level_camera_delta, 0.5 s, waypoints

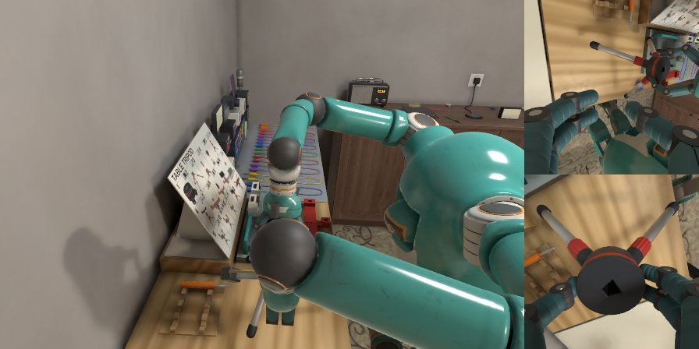R 49 541 653, -1 100 -9, 90 -3 -43, 56, tips 0 -39 145, 12 35 146, -12 34 146. L 38 441 422, 5 82 56, 8 -57 82, 28, tips 0 23 145, 12 -22 147, -12 -22 147. Base. Camera 747, 1 47 88, 100 -1 0

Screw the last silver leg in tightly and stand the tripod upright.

R500535496505514498485t500538487i500469490m500469490 L500500500500500500501t500500500i500500500m500500500 B500500500
